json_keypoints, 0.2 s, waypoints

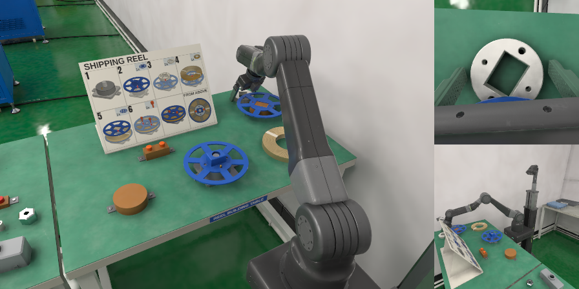R 811 -249 817, 43 5 -90, 13 -99 0, 110. Base. Camera -178 408 1464, 69 -37 -62, -46 -89 2
{"arm": {"points": [759.0, -255.2, 925.5, 802.5, -184.4, 817.3, 819.2, -313.1, 817.6]}, "base": [0.0, 0.0, 0.000]}

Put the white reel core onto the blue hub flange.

{"arm": {"points": [759.2, -255.8, 926.1, 805.3, -204.5, 818.1, 816.0, -293.6, 817.7]}, "base": [-0.1, 0.1, 0.000]}
